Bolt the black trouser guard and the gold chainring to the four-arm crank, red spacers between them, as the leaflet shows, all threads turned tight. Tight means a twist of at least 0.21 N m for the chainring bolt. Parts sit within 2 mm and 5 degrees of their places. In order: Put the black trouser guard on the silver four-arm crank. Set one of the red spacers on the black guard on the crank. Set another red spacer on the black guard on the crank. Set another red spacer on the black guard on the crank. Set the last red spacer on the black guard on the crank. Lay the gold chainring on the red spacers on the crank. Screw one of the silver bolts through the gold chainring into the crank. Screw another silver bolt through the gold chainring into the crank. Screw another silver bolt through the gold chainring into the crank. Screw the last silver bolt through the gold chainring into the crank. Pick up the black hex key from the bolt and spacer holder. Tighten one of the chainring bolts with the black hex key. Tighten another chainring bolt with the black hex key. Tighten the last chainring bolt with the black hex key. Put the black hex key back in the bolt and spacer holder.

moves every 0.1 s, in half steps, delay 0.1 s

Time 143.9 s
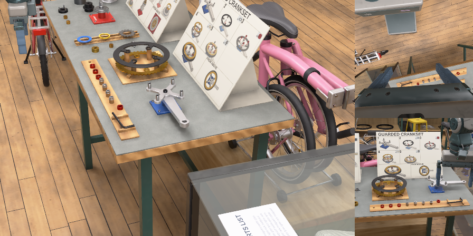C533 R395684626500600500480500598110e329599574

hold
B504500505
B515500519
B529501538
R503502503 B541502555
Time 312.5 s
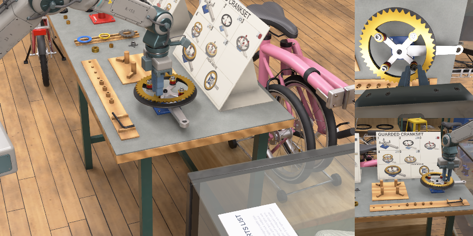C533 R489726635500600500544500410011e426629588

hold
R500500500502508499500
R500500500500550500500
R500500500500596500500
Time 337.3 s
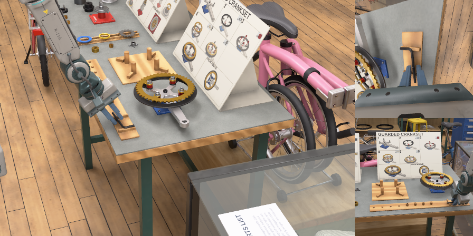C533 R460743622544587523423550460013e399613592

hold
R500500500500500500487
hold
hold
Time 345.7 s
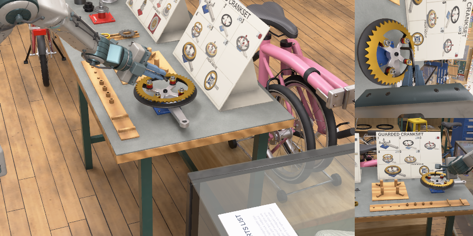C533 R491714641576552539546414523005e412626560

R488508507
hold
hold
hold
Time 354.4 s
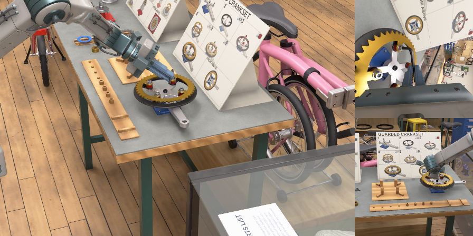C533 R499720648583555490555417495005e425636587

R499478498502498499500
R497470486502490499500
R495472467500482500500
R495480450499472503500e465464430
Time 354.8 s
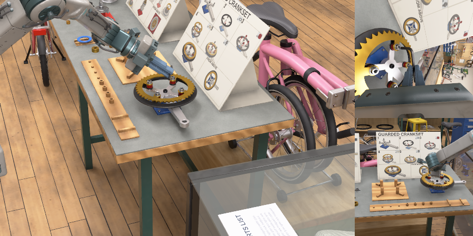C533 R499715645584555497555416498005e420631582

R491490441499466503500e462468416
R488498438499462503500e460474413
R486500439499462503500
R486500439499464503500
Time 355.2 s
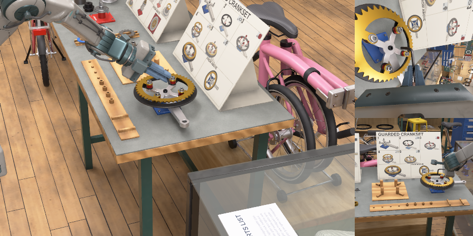C533 R497713633581556517555417514005e412625565

R487504443499470503500
R492506460501482502500
R496508480
hold
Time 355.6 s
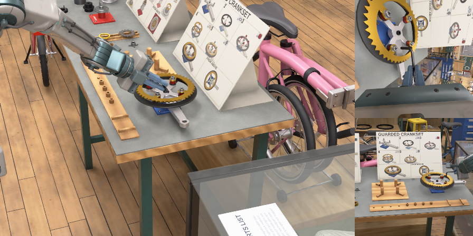C533 R495714624577557529553418522005e408625554

hold
hold
R500510500499500498500
R500518500
R500520500501500497500
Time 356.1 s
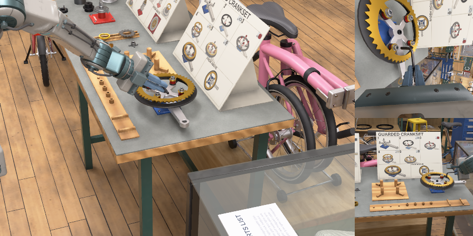C533 R494716624577557528553418522005e409627553

R500514500
R500512500
R500508500500502500500
R495506498500510500500
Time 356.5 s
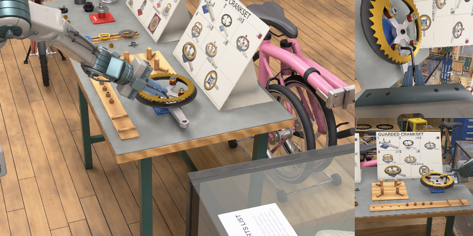C533 R495719624578556529552417521005e412629551

R492502497500516500500
R495502498498512501500
R497500499
hold
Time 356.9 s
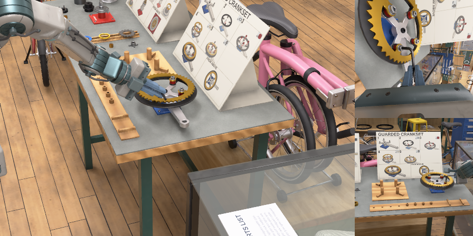C533 R494719623580556522553417518005e412628554

hold
R497502499500504500500
R495502498500510500500
R490502497500522500500e507498523
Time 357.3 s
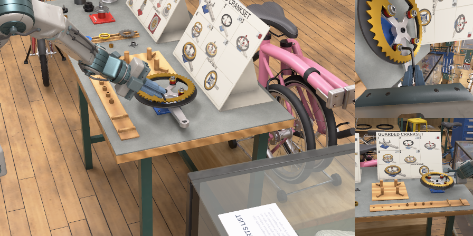C533 R493720623581556520554417515005e412628555

R486502497499532503500e511496537
R481502497499538503500
R482502499501540502500
R480502499500540500500
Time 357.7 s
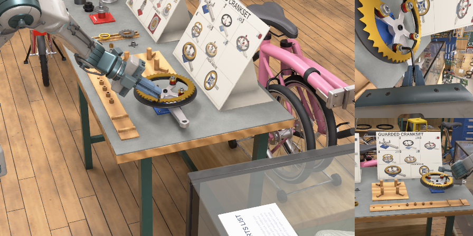C533 R490720623583556498556417501005e415627564

R481502501500540500500
R482502503501540502500
R480502504501538502500
R486502503501524502500
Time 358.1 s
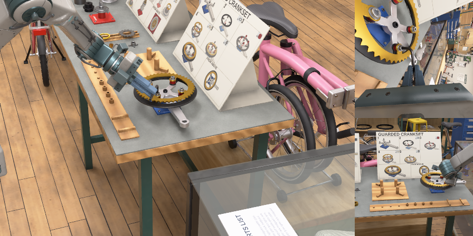C533 R487720623579556475554417486005e418629575

hold
R501502502503492501500
R504500500501484502500e494498474
R504500500501486502500
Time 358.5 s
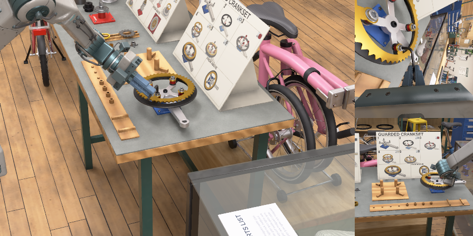C533 R487720623579556477555417486005e418629574

hold
hold
hold
hold
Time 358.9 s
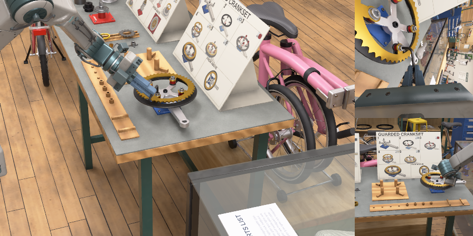C533 R487720623580557479555418488005e418629572

hold
R501500502
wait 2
R499486503
R496472502498498501500
R482464499493490503500
R469466493481480508500
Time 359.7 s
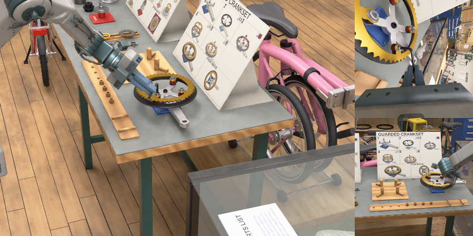C533 R486716623580557479556418489005e414625572

R466474490461460516500
R467486494443442525500e445456497
R467494494433430527500e446462496
R468498496433426525500
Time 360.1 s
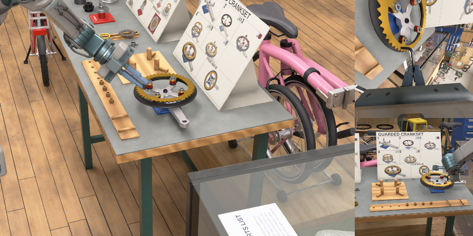C533 R479712622578561486562429534005e402616571

R467498494433424521500
R468500496434422518500
R468502496436420517500e447472507
R468502496437420515500e447476508
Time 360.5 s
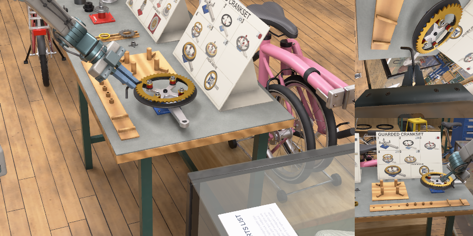C533 R472712621573568497534467588005e391609573

R467502494437418510500e449476512
R467504494438416508500e450478516
R468506496442416506500e455482516
R468508496443414504500e459486517
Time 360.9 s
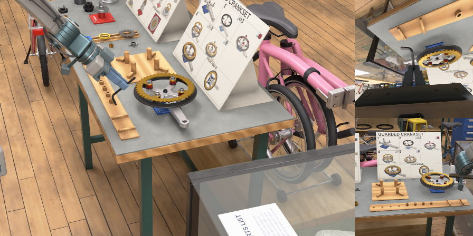C533 R466713619567574507477511597005e380604576

R469510498444412499500
R471516497446412496500
R475522497448412495500
R480526498449410492500
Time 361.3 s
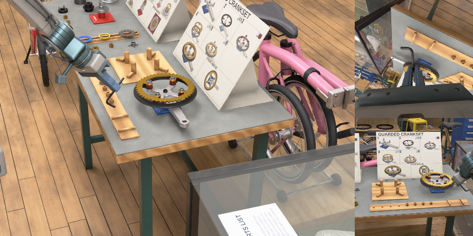C533 R459716619560578518428544554005e376603578

R485530500453408491500
R492534501456412488500
R496546502464424486500e555524456
R500560504472440490500e572534454
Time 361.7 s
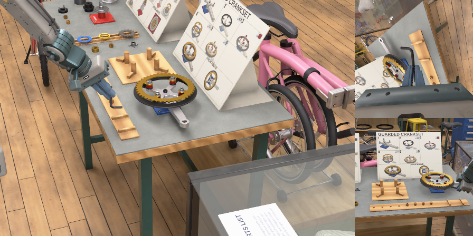C533 R456722618552581527419557485005e383606572

R507574506484466493500e589548459
R515580509495488498500
R515566511
R515544509
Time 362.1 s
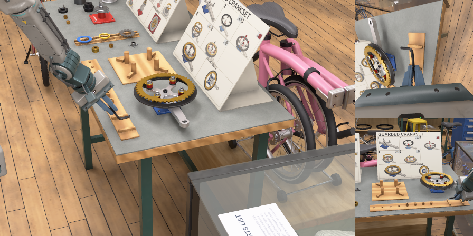C533 R458737620549582531427557463005e401616565

R509524507
R509514505
hold
hold
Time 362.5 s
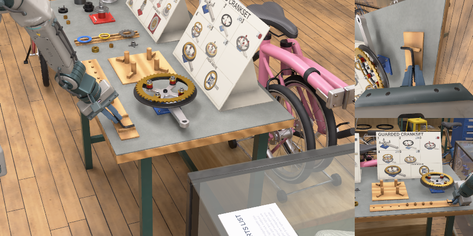C533 R460743621549582531427557463005e406620565

hold
hold
R500500500500498500510
R500500500500498500507
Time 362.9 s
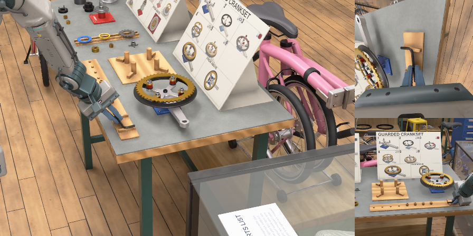C533 R460742621549582531427557463005e406620565

hold
hold
hold
hold
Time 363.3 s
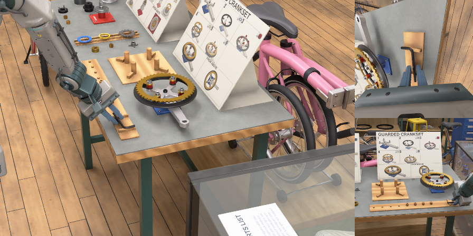C533 R460742621549582531427557462012e406620565

R492488497
R486476493
R480460487
R480448487
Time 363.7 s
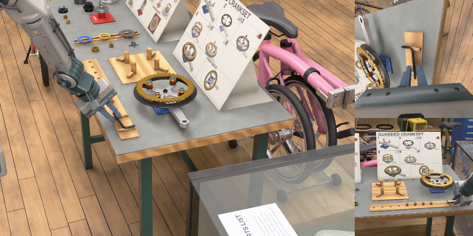C533 R458738620549582531427557462012e400616565

R483430490
R490418496
R497412499
R500416500
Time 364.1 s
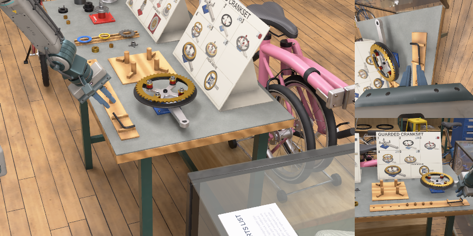C533 R455722618549582531427557462012e381605571

R500434500
R500456500
R503478501
hold
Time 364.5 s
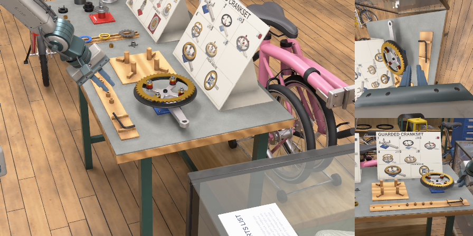C533 R455712618548582530427557462012e370602575

hold
hold
hold
hold
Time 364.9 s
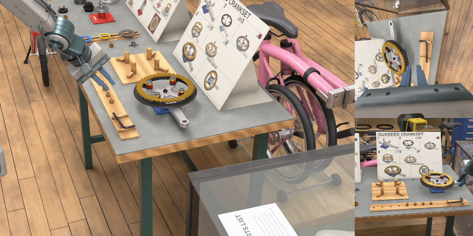C533 R455712619548582531427557462012e370602574

hold
hold
hold
hold
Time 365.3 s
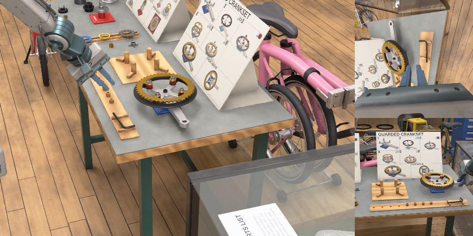C533 R455712619548582531427557462012e370602574

hold
hold
hold
hold
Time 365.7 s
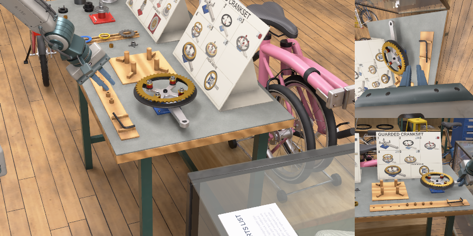C533 R455712619548582531427557462012e370602574

done
